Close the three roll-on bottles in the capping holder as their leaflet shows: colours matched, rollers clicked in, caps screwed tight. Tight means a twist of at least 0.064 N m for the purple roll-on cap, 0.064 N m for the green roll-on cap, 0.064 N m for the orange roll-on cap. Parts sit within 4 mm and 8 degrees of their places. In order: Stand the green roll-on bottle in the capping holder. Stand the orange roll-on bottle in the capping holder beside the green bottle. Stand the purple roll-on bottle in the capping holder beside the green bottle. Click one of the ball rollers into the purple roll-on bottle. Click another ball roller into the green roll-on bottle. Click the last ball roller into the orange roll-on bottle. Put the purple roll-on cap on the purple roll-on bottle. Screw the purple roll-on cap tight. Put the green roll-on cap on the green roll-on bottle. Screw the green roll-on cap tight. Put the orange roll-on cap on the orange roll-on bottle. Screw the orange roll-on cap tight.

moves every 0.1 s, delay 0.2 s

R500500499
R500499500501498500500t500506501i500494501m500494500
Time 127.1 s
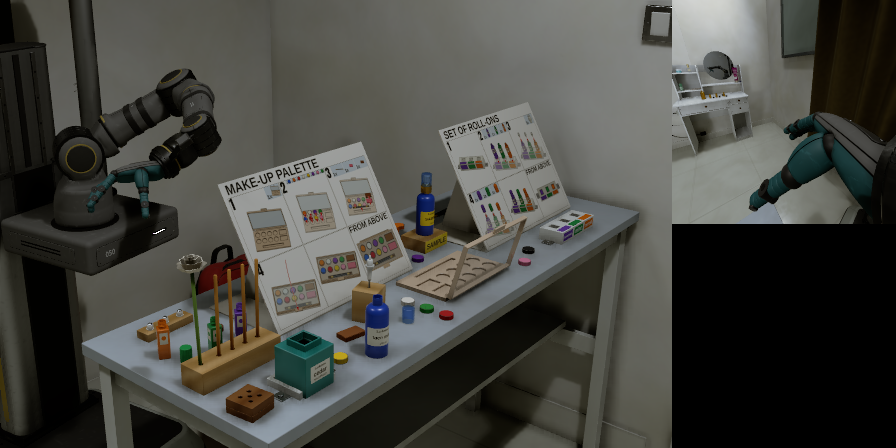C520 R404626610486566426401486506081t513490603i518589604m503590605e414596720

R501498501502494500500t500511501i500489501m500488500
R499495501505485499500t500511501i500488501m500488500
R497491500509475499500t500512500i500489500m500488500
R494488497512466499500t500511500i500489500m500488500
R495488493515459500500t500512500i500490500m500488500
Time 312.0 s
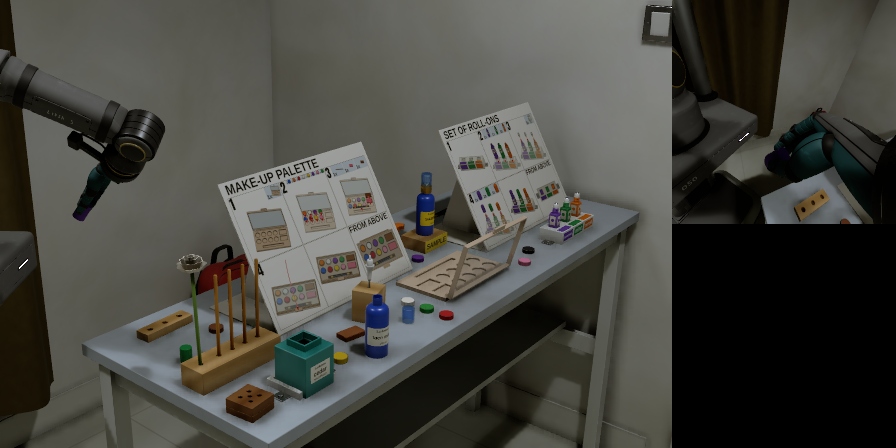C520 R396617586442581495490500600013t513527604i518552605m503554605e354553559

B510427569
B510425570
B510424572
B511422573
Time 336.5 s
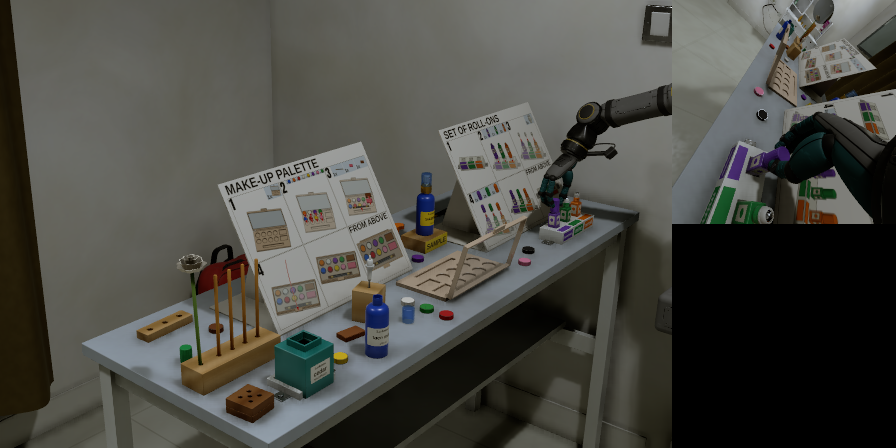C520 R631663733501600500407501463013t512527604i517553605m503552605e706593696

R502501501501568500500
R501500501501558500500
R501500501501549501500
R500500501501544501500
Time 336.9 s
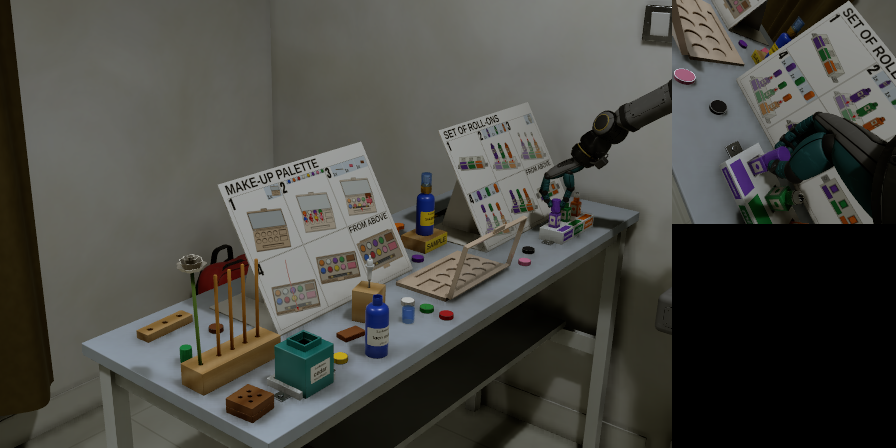C520 R631664733502600500412502548013t512527604i517553605m503552605e702577675

R500499500501542501500
R500499500501542500500
R500499500501542500500
R500500501501548499500
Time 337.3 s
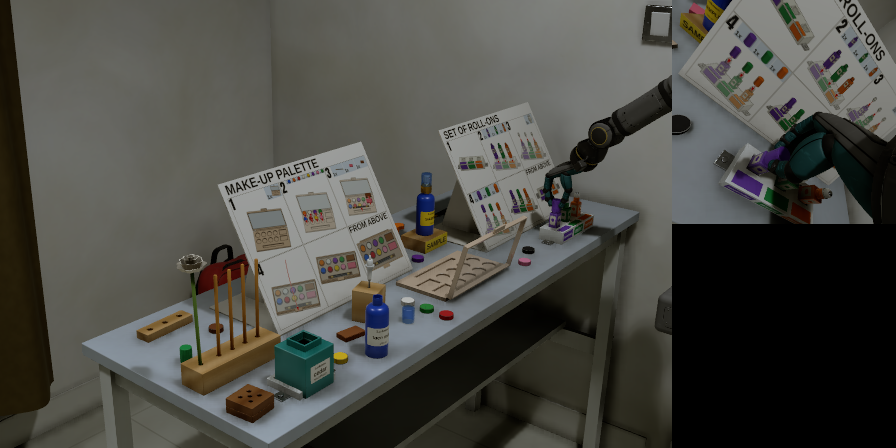C520 R631664733500600499444501583013t512527604i517553605m503552605e693575664

R500500502501558499500
R500499502501569498500
R500499502501575498500
R500499501502578498500
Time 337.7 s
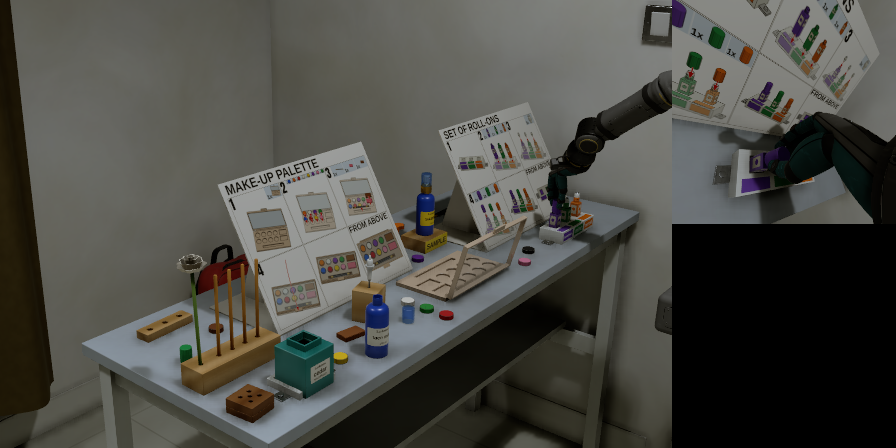C520 R632664733499600498489502599013t512527604i517553605m503552605e685576659

R499500500501578498500
R499500498501574498500t500517494m501494498
R499500498500567499500
R499500498500556499500
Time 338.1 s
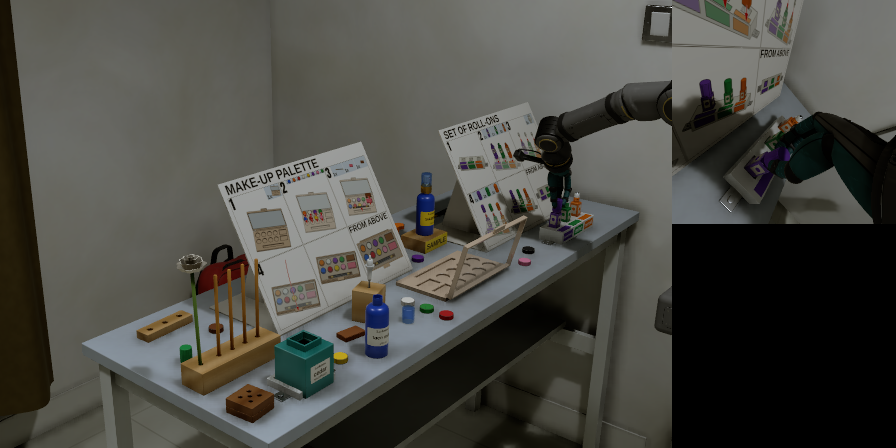C520 R632663734499600500568501574013t512527604i517553605m503552605e669586659

R500500499499544499500
R500501499499530499500
R500501499499517500500
hold
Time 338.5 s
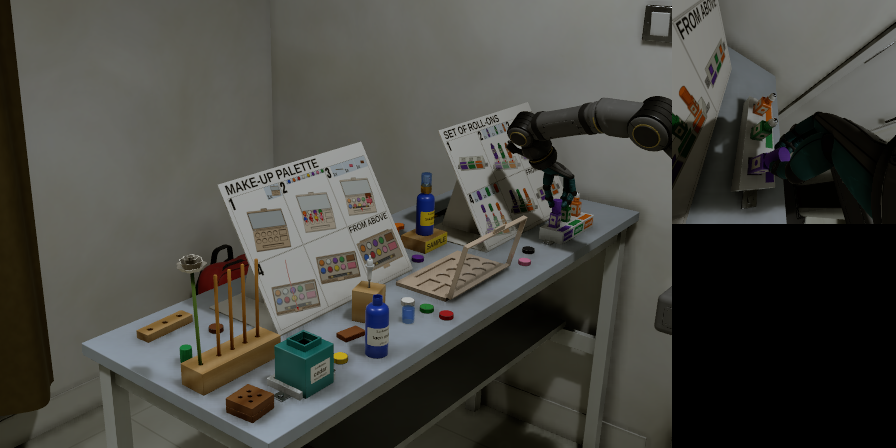C520 R631663733500600500598500522013t511527604i517552605m503553605e659600668

R500500500
hold
Rt503517494i500489496m500492497
Rt503513496i500492497m500494498
Rt501504499i500497499m500498499
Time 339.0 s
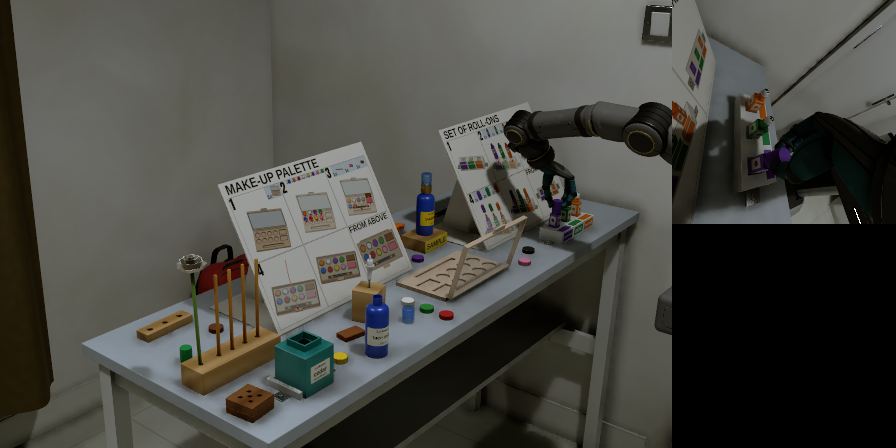C520 R631664733500600500599500512013t510527604i517552605m503553605e658604671

Rt499500500i499501500m500501500
Rt499499500i499501500m500502500
Rt500499500i500502500m500502500
Rt500498500i500502500m500503500
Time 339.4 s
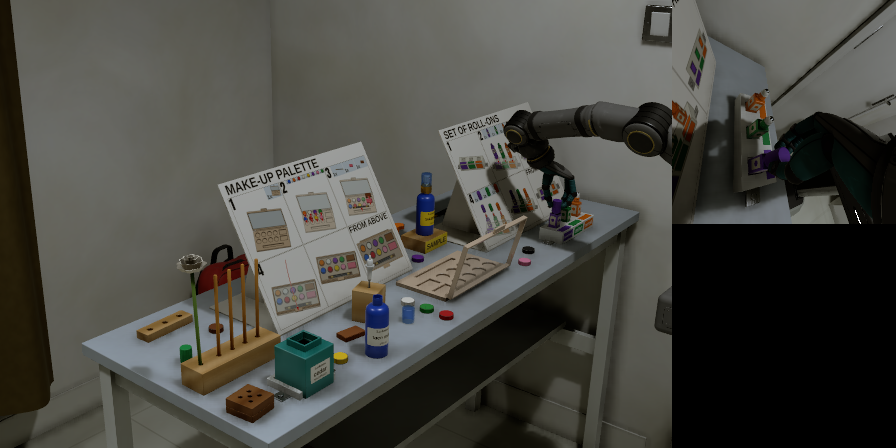C520 R631664733500600500599500512017t510525604i517554605m503554606e658604671

Rt500495500i500506500m500506500
Rt501494500
Rt502496500i500503500m501503500
hold
hold
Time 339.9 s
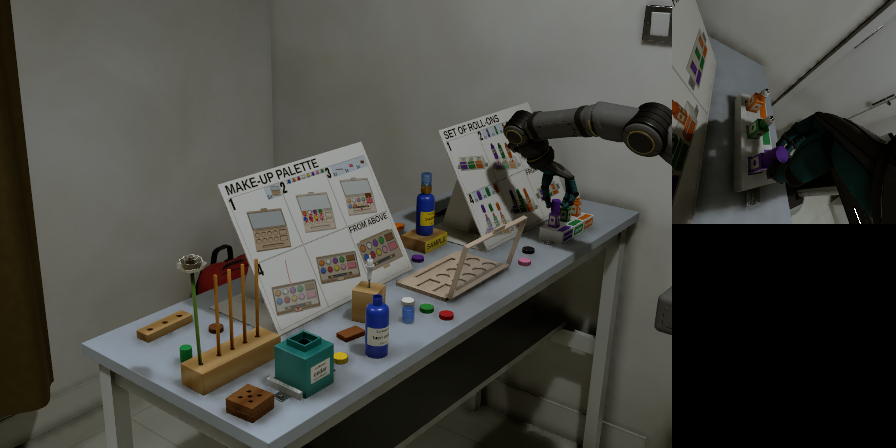C520 R631664733500600500599500512026t511521604i517559605m503559606e658604671

hold
R501499500500499500500
R501499500500492500500
R500499500500482500500
R500499501500469500500
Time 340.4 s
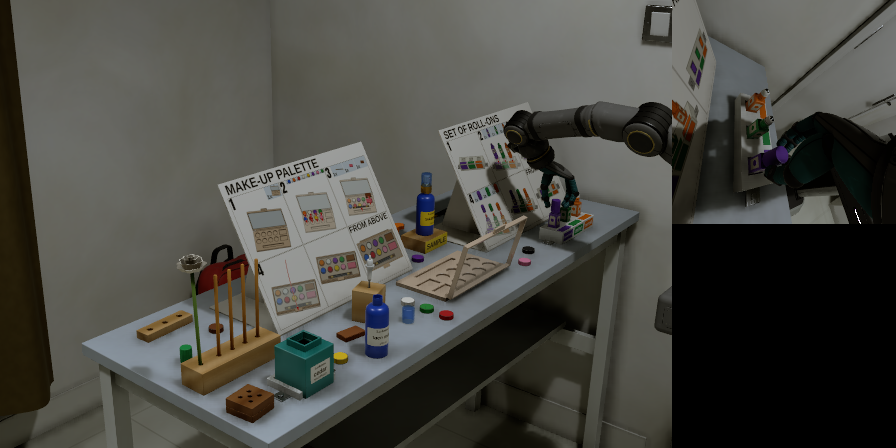C520 R631664733500600500599500513028t512519604i517560605m504560606e658603671

R500500500500456500500
R501500500500443500500
R501499500500433500500e537452472
R500499500500426500500
